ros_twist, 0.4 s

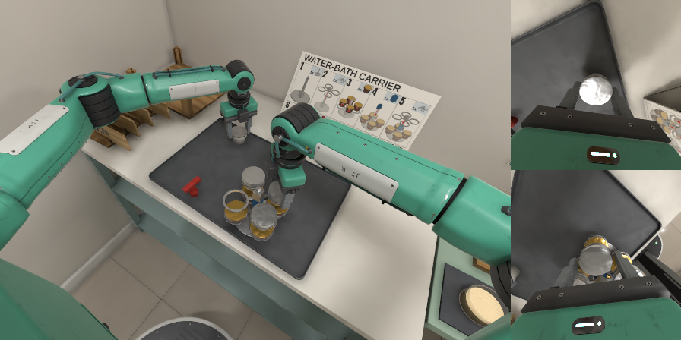R 557 -17 126, 1 0 -100, -71 -70 0, 71. L 744 242 46, 0 0 -100, 85 -53 0, 58. Base. Camera 216 -126 628, 55 30 -77, 54 -84 6

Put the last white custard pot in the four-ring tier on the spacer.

right_twist: {linear: {x: 0.073, y: -0.062, z: 0.071}, angular: {x: 0.00, y: 0.00, z: 0.00}}
right_gripper: {position: 0.071}
left_twist: {linear: {x: -0.055, y: -0.036, z: 0.124}, angular: {x: 0.00, y: -0.01, z: -0.37}}
left_gripper: {position: 0.053}
cmd_vel: {linear: {x: 0.000, y: 0.000}, angular: {z: 0.000}}
